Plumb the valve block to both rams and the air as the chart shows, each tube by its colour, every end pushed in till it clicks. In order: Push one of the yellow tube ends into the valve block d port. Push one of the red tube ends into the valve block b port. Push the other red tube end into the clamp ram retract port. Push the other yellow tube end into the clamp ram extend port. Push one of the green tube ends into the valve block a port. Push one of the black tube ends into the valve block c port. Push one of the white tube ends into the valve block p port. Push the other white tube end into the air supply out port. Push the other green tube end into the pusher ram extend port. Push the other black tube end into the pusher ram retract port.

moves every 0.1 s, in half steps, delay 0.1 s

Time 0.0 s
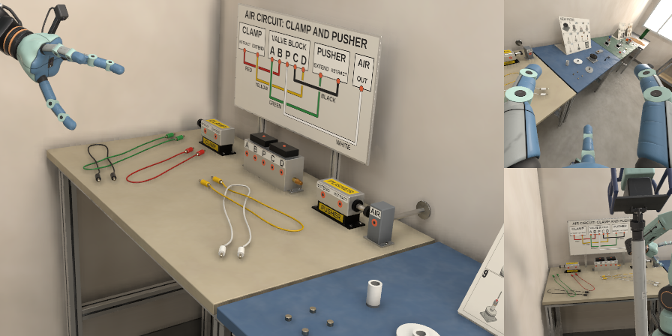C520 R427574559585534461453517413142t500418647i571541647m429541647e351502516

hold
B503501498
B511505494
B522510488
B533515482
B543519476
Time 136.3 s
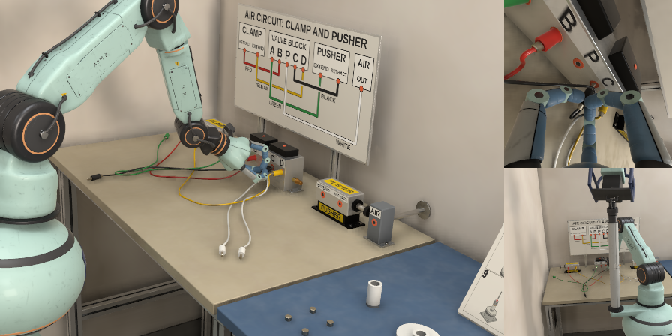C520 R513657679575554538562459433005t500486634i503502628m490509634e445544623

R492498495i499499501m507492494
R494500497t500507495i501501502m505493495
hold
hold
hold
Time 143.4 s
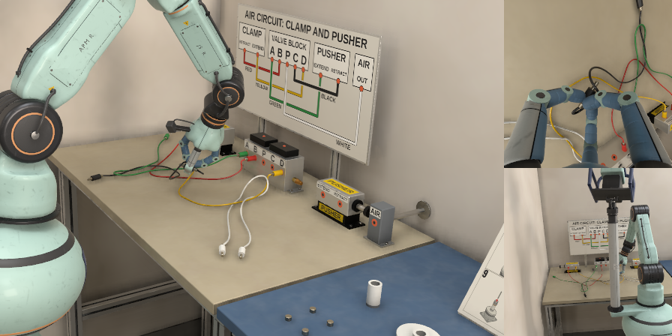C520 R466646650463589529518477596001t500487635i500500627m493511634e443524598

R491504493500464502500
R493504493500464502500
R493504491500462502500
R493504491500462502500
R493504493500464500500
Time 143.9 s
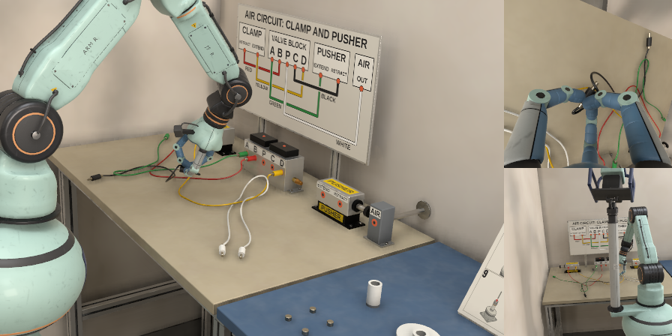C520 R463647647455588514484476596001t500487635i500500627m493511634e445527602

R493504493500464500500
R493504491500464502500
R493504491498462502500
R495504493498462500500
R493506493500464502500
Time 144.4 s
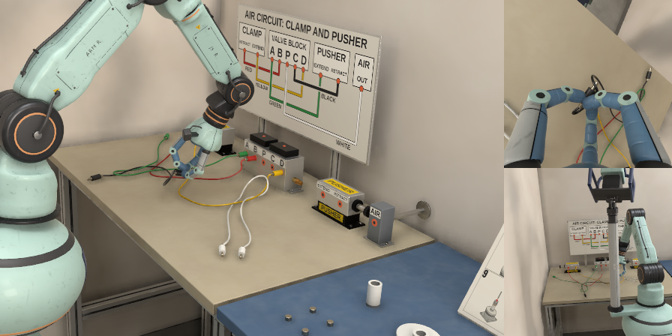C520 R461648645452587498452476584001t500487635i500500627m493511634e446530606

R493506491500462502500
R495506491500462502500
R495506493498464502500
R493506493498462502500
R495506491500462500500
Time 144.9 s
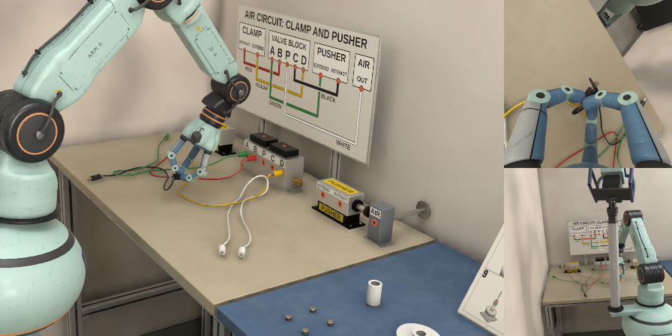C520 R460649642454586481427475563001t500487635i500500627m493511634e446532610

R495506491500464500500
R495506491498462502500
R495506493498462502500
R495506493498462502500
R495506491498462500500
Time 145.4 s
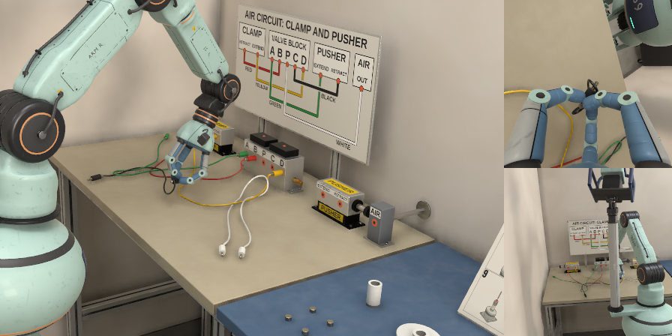C520 R459651639462586465410474534001t500487635i500500627m493511634e443534614

R495508491498462500500
R495508493498462502500
R495508491496464502500
R497506492496464500500
R497506492498462500500
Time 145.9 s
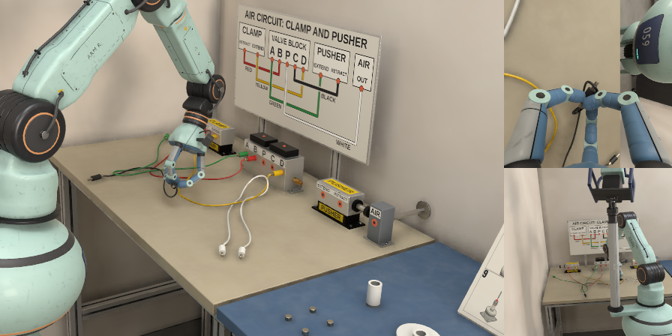C520 R458653637476584452404473501001t500487635i500500627m493511634e440534618

R497508494498462500500
R497508492498462500500
R495508491496462500500
R497508492496462500500
R497510492496464500500
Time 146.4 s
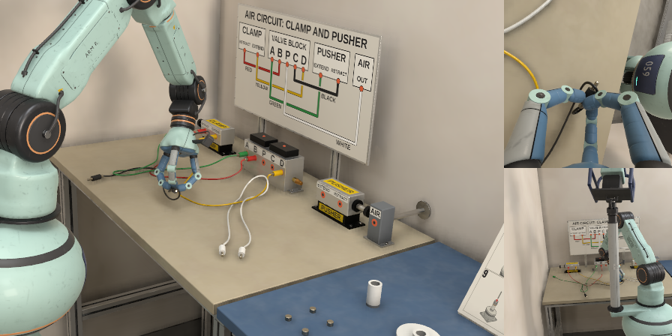C520 R457655634494583445409473468001t500487635i500500627m493511634e435534621

R497508492498464500500
R497508492498462500500
R497510492498462500500
R499510492496462500500
R499508492496466498500
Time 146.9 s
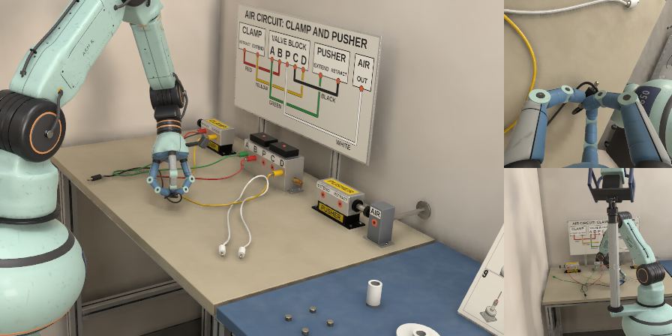C520 R457657632514582444426471440001t500487635i500500627m493511634e431532623

R498504496498480498500
R500502498500494500500
hold
R500500500
hold
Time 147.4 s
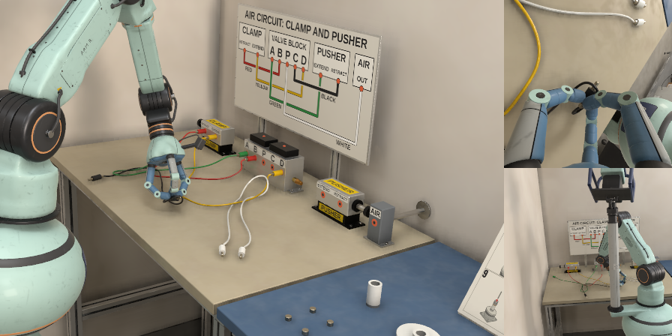C520 R458659631523581446436471429001t500487635i500500627m493511634e429532623

hold
R501502486
R503504472500502500500
R503510470500504500500
R501516476
R500524484
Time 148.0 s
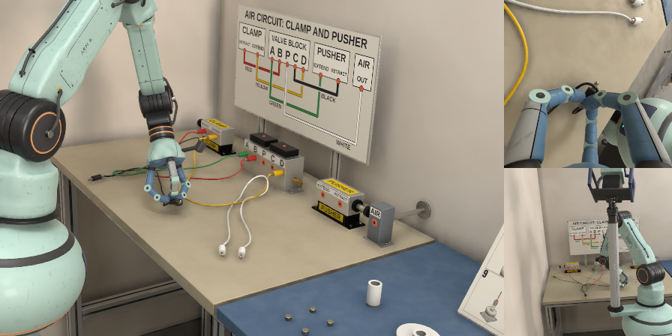C520 R458660626522581446435471430001t500487635i500500627m493511634e430531622

R501526490
R501522494
R500512498m505491495
Rt500504496i505503503m501493496
Rt500497498i513507505m494497498
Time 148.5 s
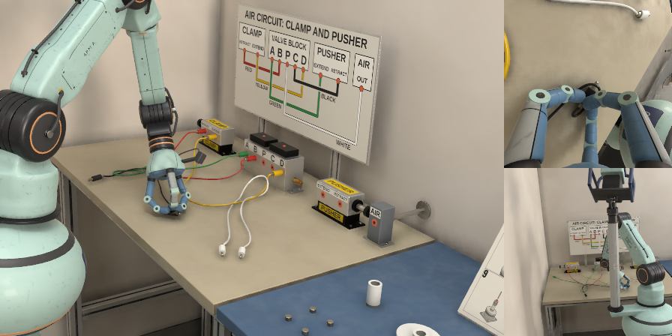C520 R458665624522581445435470430001t500487635i501500627m493511634e432534624

Rt500492498i518510506m489500499
R500498500t500491498i517510504m489503499
R500496500i509506502m491503500
R500494500t500498500m496501500
R500488500
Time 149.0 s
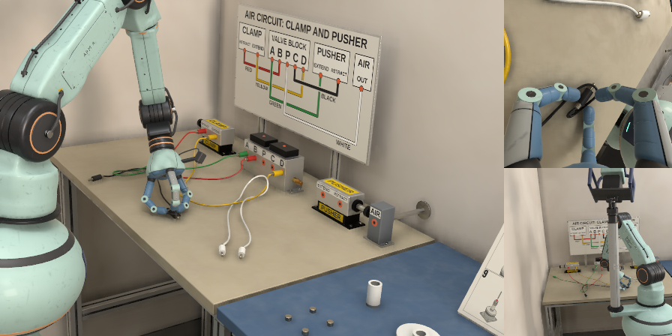C520 R458665624522581446435471430027t500478632i518511632m482512633e432534624

R500480502
R495472510
R490466521
R486466533
R484472539
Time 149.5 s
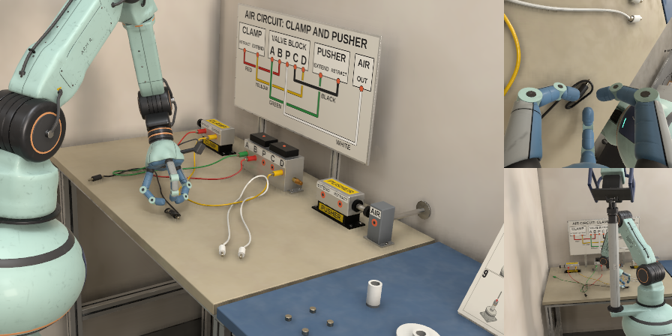C520 R457658626522581446435471430028t500478633i519511633m481511633e429530621

R489484527
hold
hold
hold
R503502514500496500500
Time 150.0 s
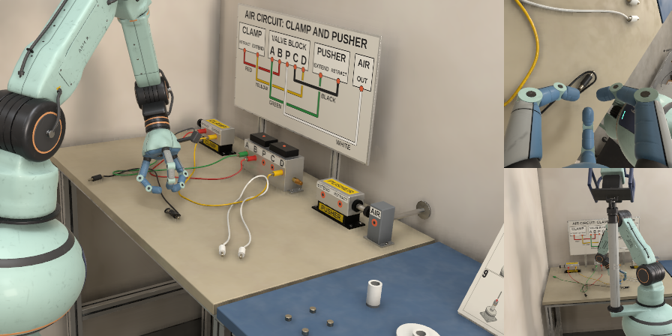C520 R455655631522581445435471430028t500478633i519511633m481511633e427529622

R505506529500492500500
R507520531500490500500
R505534527500490500500
R504540517
R502538504
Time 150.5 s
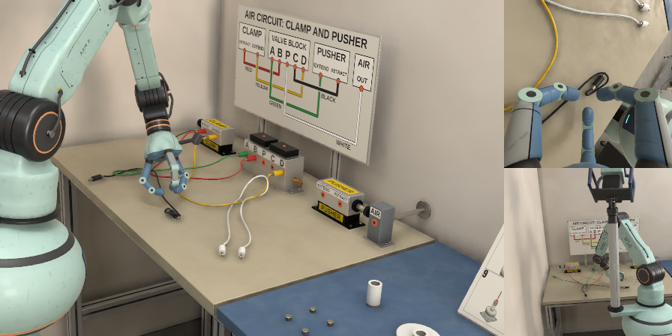C520 R456659637525581447440470426028t500478633i519511633m481511633e427534626

R500532500
R500522500t500506500i495497500m504498500
R500514500
R500506500t500506500m504498500
R500508498t500504500i495497500m504497500
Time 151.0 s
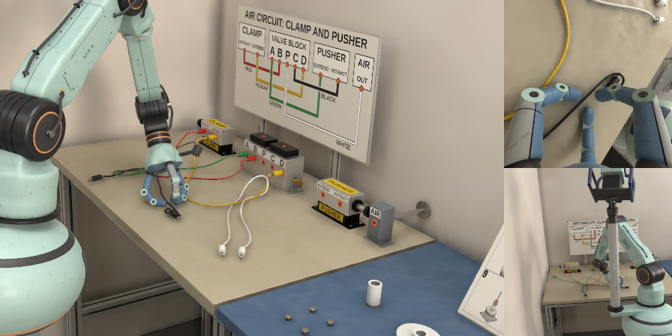C520 R456666638526581447440471426021t500482633i516510633m483510633e428538630

R500510498t500504500i495497500m504497500
R500512496t500504500m504497500
R498514496t500504500i495497499m504496500
R499516494t500505500i495497499m503496500
R499516494t500505500i495497500m503496500
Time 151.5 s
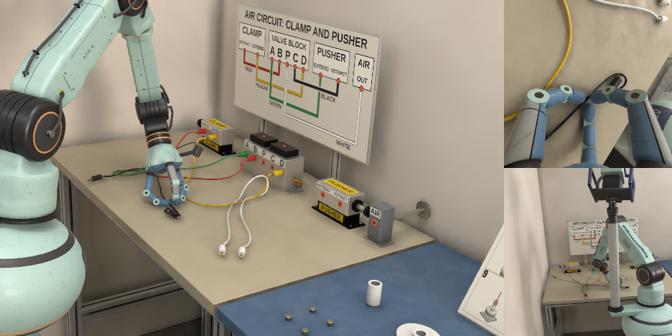C520 R456666639526581448440472425009t500487633i510506633m489509632e429539630

R499516494t500505500i496497500m503495500
R499516494t500505500i497498500
Rt500505500m502495500
Rm503495500
hold
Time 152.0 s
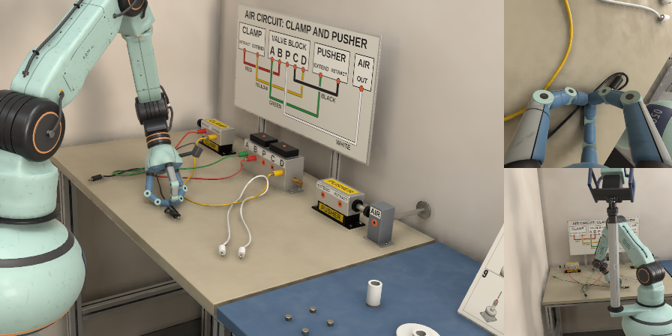C520 R456667639526582449440472425000t500493633i506504634m494507633e429539630

Rt500502498i495497496m502495497
R501510492t500505497i491495494m504493495
R501506492t500507495i489493491m507492493
R501500494
R501492494
R500478496
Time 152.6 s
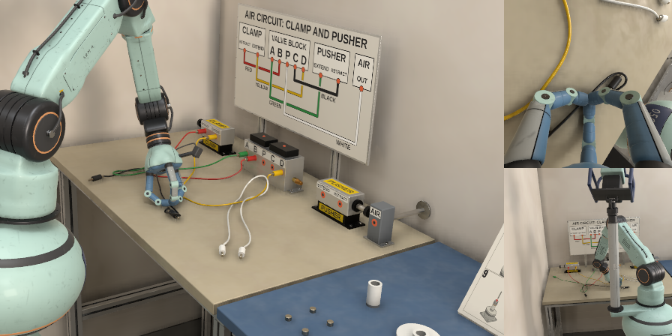C520 R456667638526581448440471425000t500494633i506503633m494505632e429539630

R500466500
R495456506
R489448511
R482444520
R475446530
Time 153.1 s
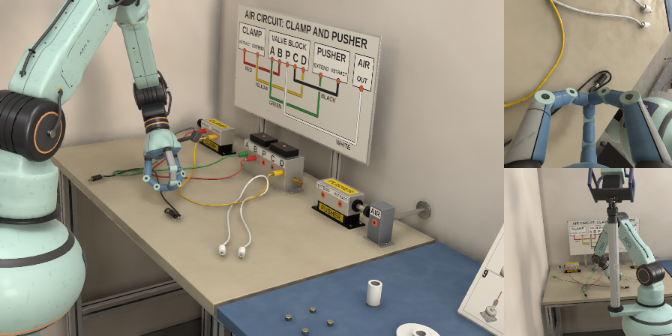C520 R455655640526581448440471425000t500494633i506503633m494505632e426533626

R468458539t500505497i492495494m505495496
R461470544t500502498i496498497m501497498
R461484548
R459496550t500502498i496499497
R459510550
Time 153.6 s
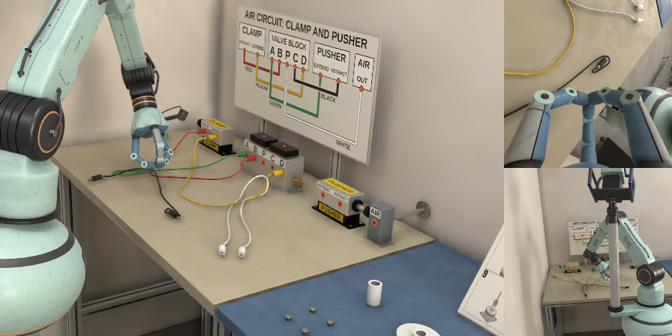C520 R445647651526581447440471425000t500493633i506503634m493505632e419530626

R459520548
R461528546t500502499
R461530546
R463532544
R468534541m501498498
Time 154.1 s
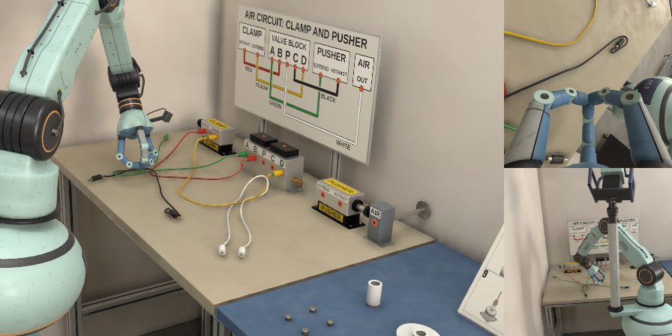C520 R434653664526581447440471426000t500493633i506504634m493505632e414538635

R470532535
R472530533
R477524528
R482520520t500501498i496499497m502498499
R491510511
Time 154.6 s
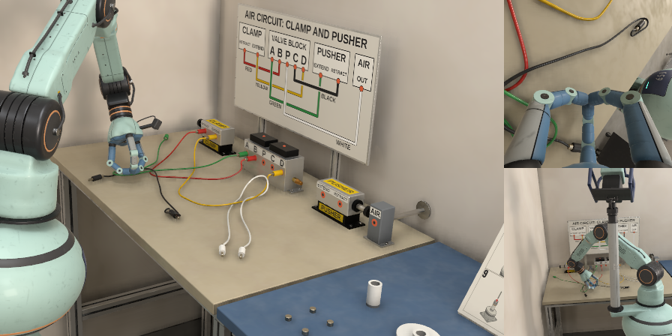C520 R426661673526581447440470426000t500493633i506504633m493505632e410548643

R498502504
hold
Rt500502499
R502496498
R511478489504500502500t500499500i500501498m499500499
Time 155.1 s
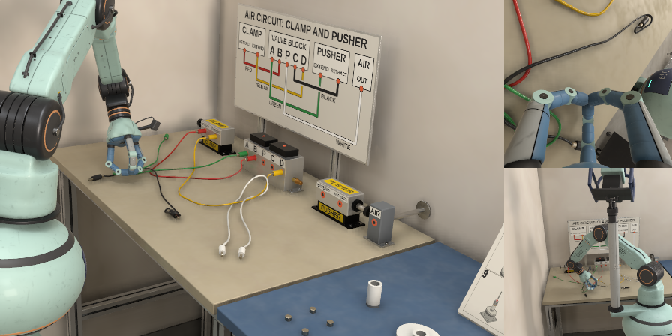C520 R426661673526581447440471426000t500492632i506504633m493504632e409549644

R523460476508500503500t500493500i506504499m495502500
R543464452515498508500t500489501i510506500m492504501
R562480428523498512500m493504501
R569496419527498513500
R569508419529496513500t500499500i502501500
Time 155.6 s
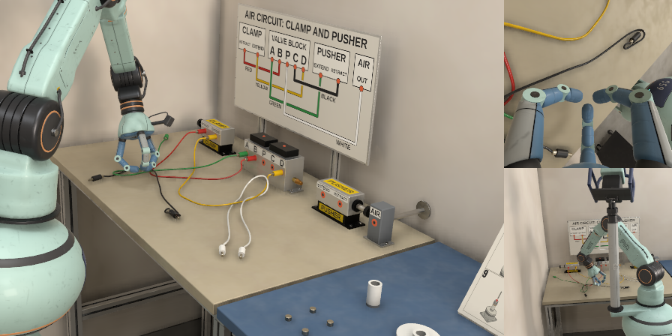C520 R436655662520589459443477421018t500482633i514509633m486508633e415535632

R569518419529496513500
R564524424525498513500t500501500i500499500
R553532437519498510500
R539538452514498505500t500501500m501500500
R521534474506500503500i499499500
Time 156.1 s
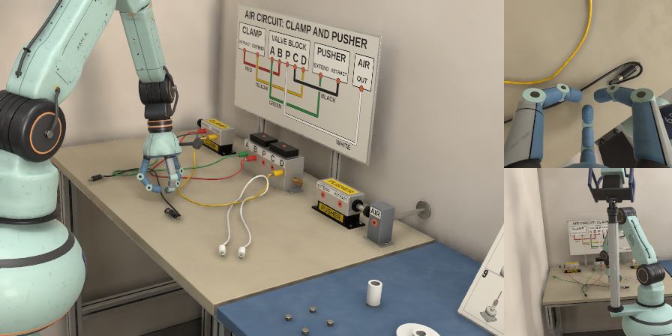C520 R453662643510598480447489416019t500482633i515509633m485508633e428525615

R507528493
R502522502
R500516502t500505500i496497500m504498500
R500510500i496497500
R500508500i495497500m504497500
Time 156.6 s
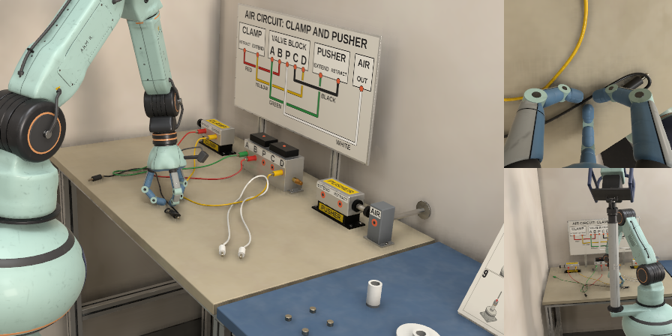C520 R454668641510598482447490416014t500485632i513507633m487508632e432528617

R500508498t500504500i495497499m504497500
R500508500i499500500
Rt500504501m504498501
Rt500504501m503498501
R498508500t500504501m503498501
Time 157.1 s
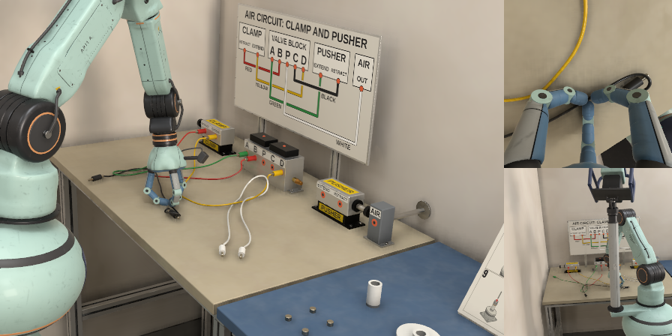C520 R455668641510598482447490416005t500491632i512507633m493505632e432528617

Rt500504501m499500501
Rt500505500
Rt500502498i497498498m502498498
R498510498t500503497i494496496m506495496
Rt500505496i491494494m508494494
Rm508494495
R496508502
R492506503
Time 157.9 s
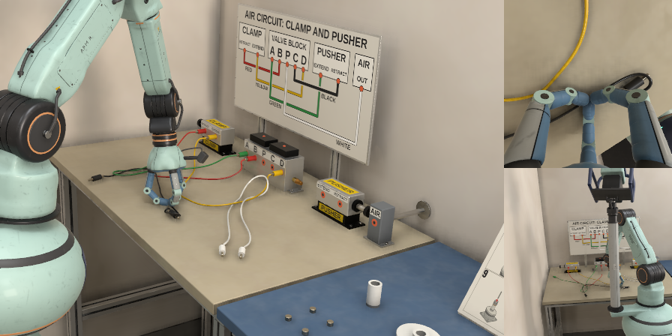C520 R455668642510598482447490416001t500493632i508505630m493505632e432528617

R485506508
R478506514
R470506521
R465506524
R461506530
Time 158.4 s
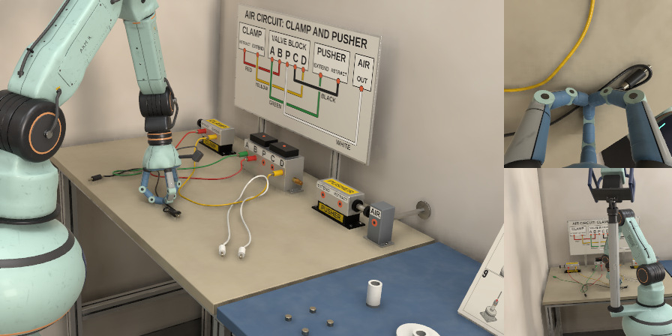C520 R451668643510598482447490416000t500493632i507504630m493506632e430528619

R459506530
R472506517
R489506507
hold
hold
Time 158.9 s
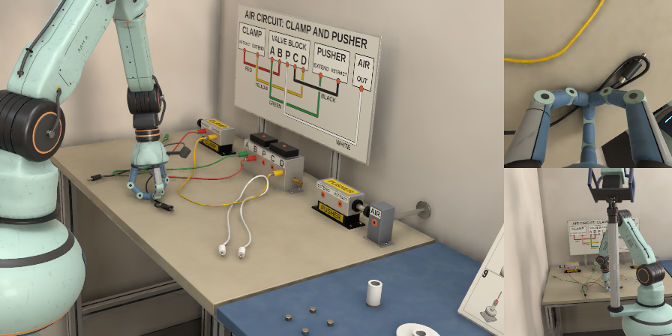C520 R443668649510598482447490416000t500493632i507504630m493506632e426529622

R500500500
R500492500
R495486508
R486484517i497498498m507495495
R477490530t500503498i499500500m505496497
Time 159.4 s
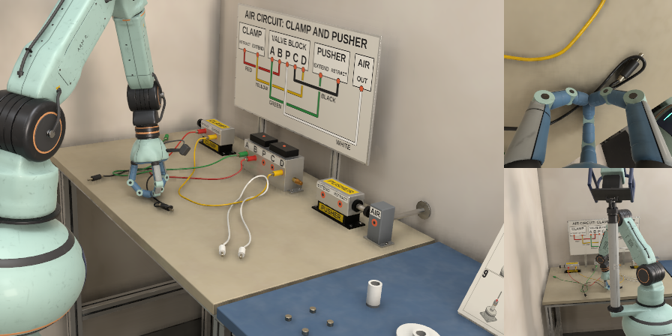C520 R443666650510598482447490416000t500493633i507504630m493505633e425528621

R474498539i500500501m504496498
R476506536
R483512526i499500499
R491516513
R498516504i499499499
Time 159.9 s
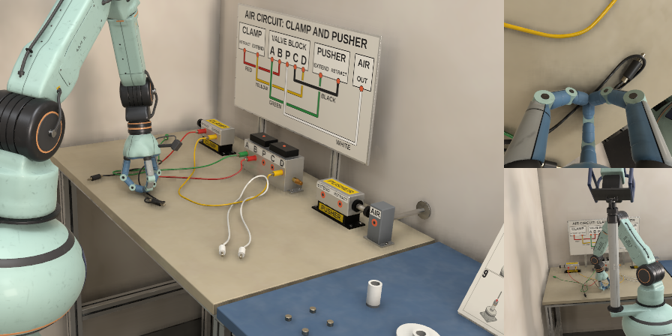C520 R437667658510598481447489416001t500493633i508505631m493505633e422530625

R500510500
R502508498t500504498m505496497
R507508491i498499499
R512506483t500505497i497498498m506495496
R519506474500500500500m507495496
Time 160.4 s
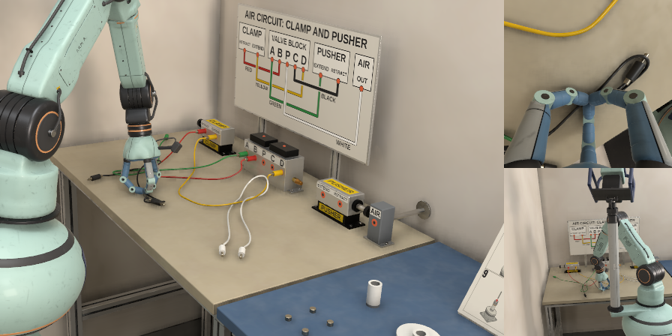C520 R437668658510598482447490416000t500493633i508505631m493505633e422531626

R523506468t500506496i496498497m508494495
R524506466i496497497m508494494
R526506467
R526506467
R524506466
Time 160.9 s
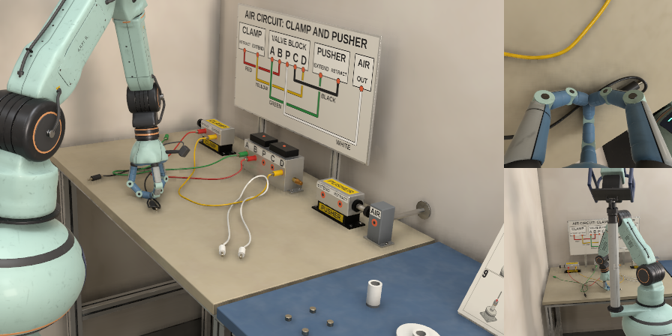C520 R443668650510598483447490416000t500493633i507504631m493505632e426529622

R521506472
R517506476
R510506485
hold
hold
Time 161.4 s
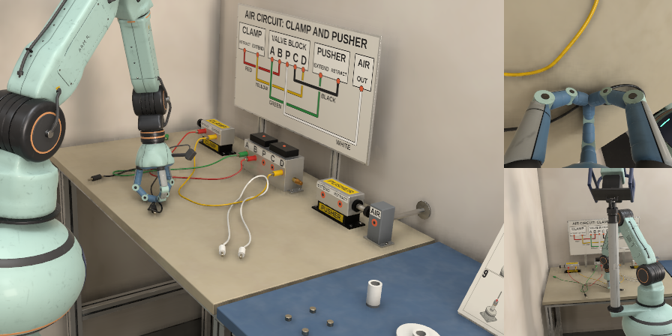C520 R447668646510598483447490416000t500493633i507504631m493505632e428528619

hold
R502502496
R502498498
R502492498
R500484500
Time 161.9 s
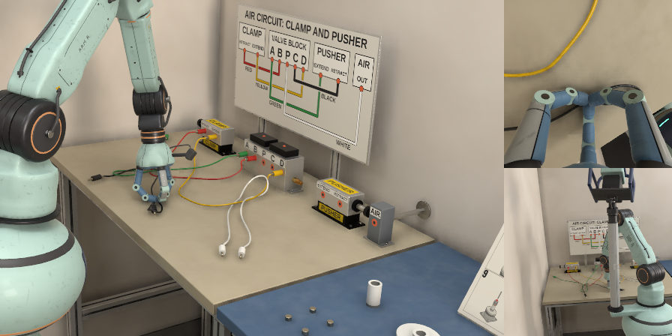C520 R447667645510598482447490416000t500493633i507504631m493505633e428528619

R498478500t500505497i498499498m506495496
R498472500t500503498i500500499m504496498
R496464504
R495454506
R493446507i499499500
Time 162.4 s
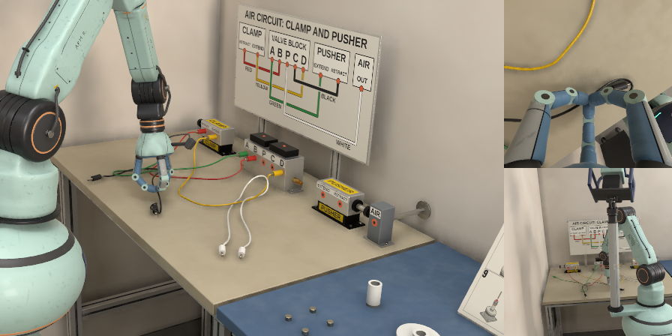C520 R446660646510598482447490416001t500493633i508505631m493505633e426524615

R491442509
R487440513
R484442516
R480446520
R477450524
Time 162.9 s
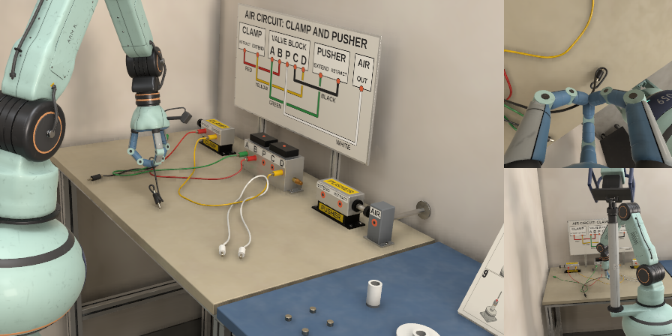C520 R443644649510598482447490416000t500493633i508504631m493505633e420516607

R475456528t500504497
R475466526
R484482516
hold
hold
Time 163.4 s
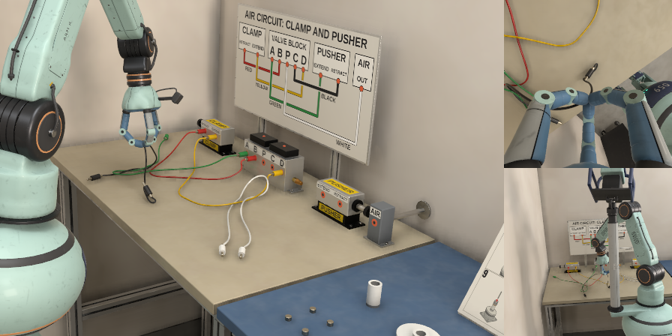C520 R438635655510598482447490416000t500493633i508504631m493505633e416514604

R500500500
R498500502
R491506509
R482512516
R471522523
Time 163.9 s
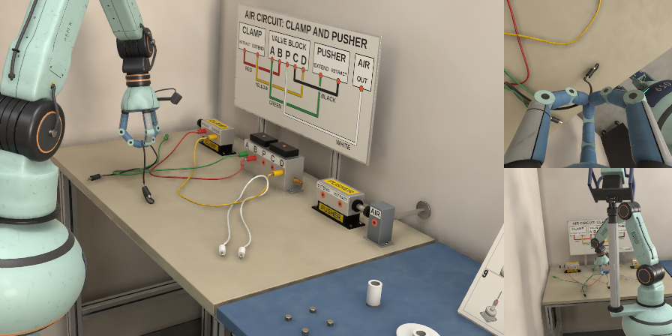C520 R436636656510598482447490416000t500493633i508504631m493505633e415514605

R467532529
R465542530
R467548529
R471554525
R475560524
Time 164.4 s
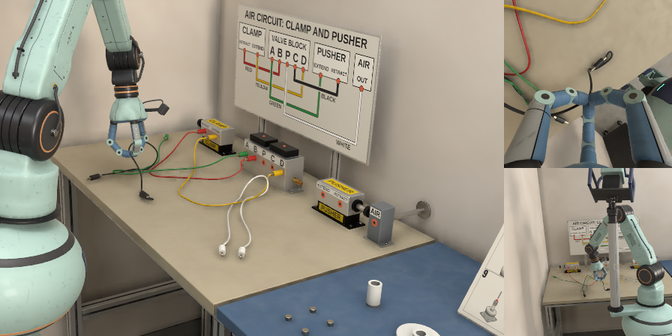C520 R428646663510598482447490416000t500493633i508504631m493505633e414519615

R480560518m505496496
R484556514
R489550511
R493542507m505496497
R496532504
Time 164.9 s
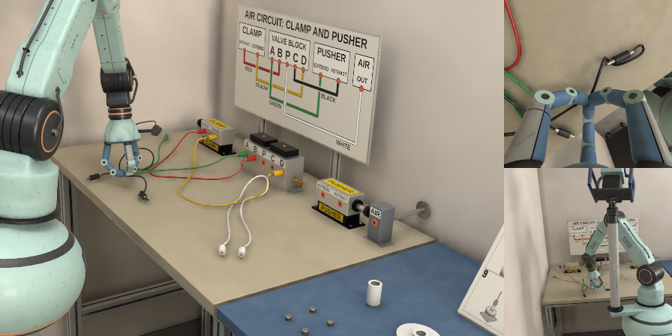C520 R423661667510598482447490416000t500493633i508504631m493505633e414528626

R498522502m504496497
R498510500t500499498i502501500m500499498
Rt500491499i508504501m493503499
R500500500t500486499i511506501m489506499
Ri510506501m489506500
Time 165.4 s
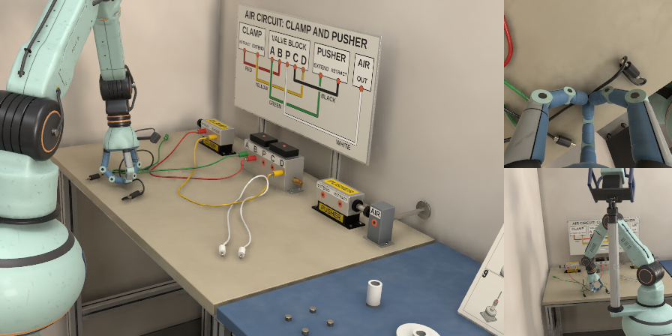C520 R423665667510598482447490416008t500488632i511506631m490506632e414531629

Rt500493500i506504501
hold
hold
hold
hold
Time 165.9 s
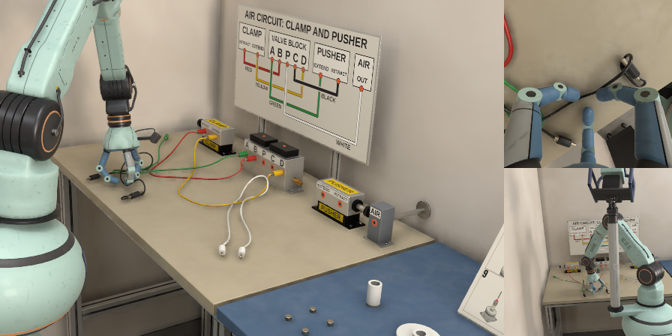C520 R423665668510598482447490416027t500478632i519511632m481511632e414531629

R500498500
R500492500
R500484500
R500470498
R500462498
R500474500
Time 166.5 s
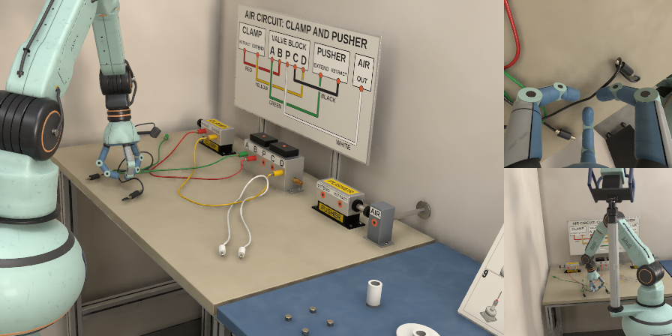C520 R423660667510598482447490416027t500478632i519511632m481511632e414529627

hold
hold
hold
B499500500
B493496500
B483488500
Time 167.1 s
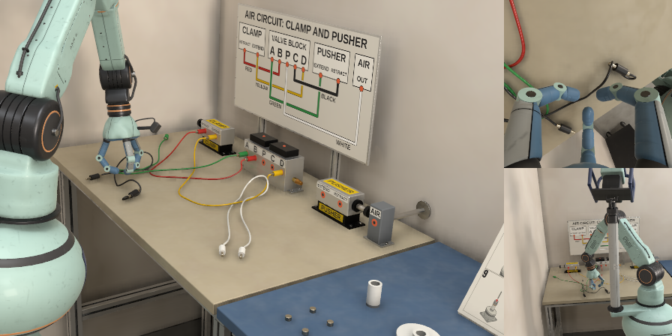C520 R423658668510598482447490416027t500478632i519511633m481511632e413527625

B472479500
B463473500
B460471500
B463473500
B470478500
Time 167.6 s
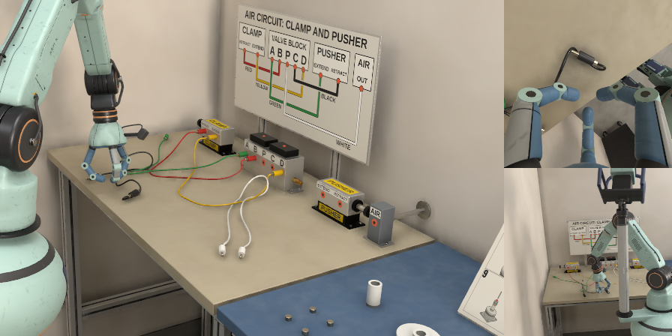C520 R416658650510598482447490416027t500478632i519511633m481511632e407527608

B481486500
R502502504 B493495500
hold
hold
hold
